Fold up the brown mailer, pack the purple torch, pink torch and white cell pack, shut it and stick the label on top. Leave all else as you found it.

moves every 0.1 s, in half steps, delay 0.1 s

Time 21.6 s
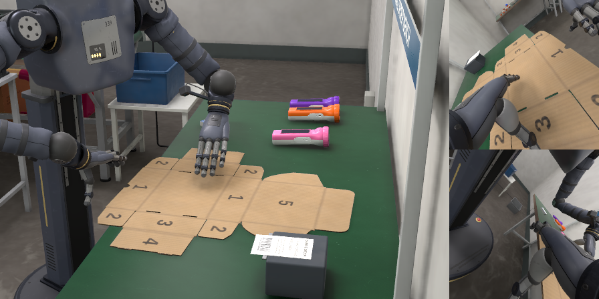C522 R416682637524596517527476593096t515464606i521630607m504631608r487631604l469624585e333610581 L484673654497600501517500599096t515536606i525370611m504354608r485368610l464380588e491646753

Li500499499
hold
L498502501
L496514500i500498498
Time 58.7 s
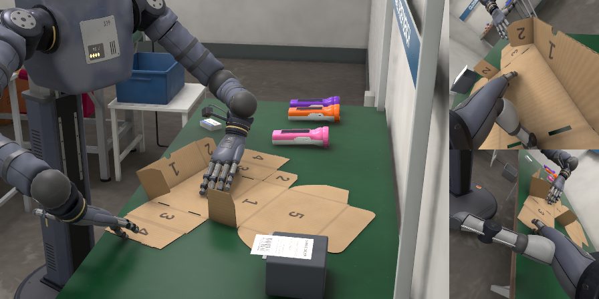C522 R427679549502600502555497583096t622501531i527643597m505632622r482645597l461623585e359613574 L494682637502600497545502589096t516538604i525361602m501353607r482367609l464380588e496642736

R538526544530498483500m498506496 L501540504
R542528549529496485500m498506497
R541538547522496490500m499506497 Lm504499500r503500500
R540552545513496495500m500506497 Lm507498499r505499499
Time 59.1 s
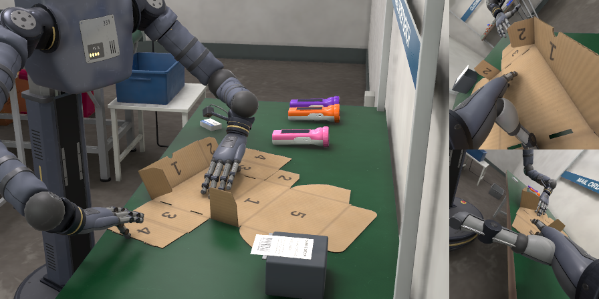C522 R431680556518595524553470579096t622501531i527643597m504605634r482645597l461623585e363617576 L495681638502600496545502589096t515538604i525361602m501354609r482369610l464380588e496642737

R536558544m499512496 Lm510498499r507499498
R534556545m497515497 Lm510500500r508500498
R497486474498502501500 L509506497501500502500m508503502r508502500 B500500499
R480476458 L506506498498502501500m503504504r505504504
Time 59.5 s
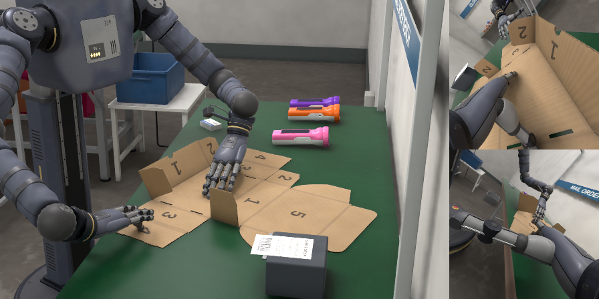C522 R436683562522592531550462578096t622501531i527643597m504618628r482645597l461623585e366622578 L496682638502600498543501590096t515537605i525361602m509350606r487366607l464380588e496642736

hold
Lm489503503r491505505
R503500501 Lm489500500r491504504
Rm501506497 Lm489498497r491504504
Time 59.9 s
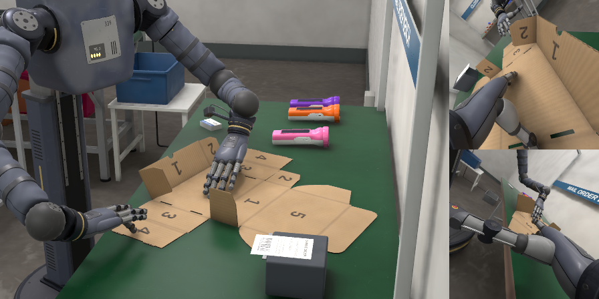C522 R433680557523592530551462577096t622501531i527643597m503612631r482645597l461623585e365620577 L496681637502600497544502590096t515537605i525361602m506353608r487368610l464380588e496642737

R504502499m501514494 L503510501m491498496r491505503
Rm501514494 Lm499500499r494504502
Rm501514493 Lm505502502r498499498
Rm501510494
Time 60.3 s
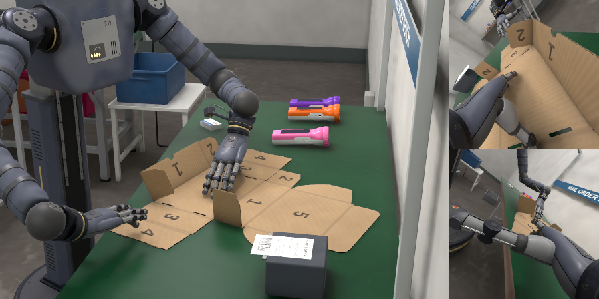C522 R434680557523593530551462577096t622501531i527643597m504628624r482645597l461623585e365620577 L496681637502600497545502589096t515537605i525361602m500352606r479368610l464380588e496642736

Rm500509494
Rm500508494 Lm503501501r509502502
Rm500508493 Lm504502502r510504503
Rm500508493 Lm505503503r510506504
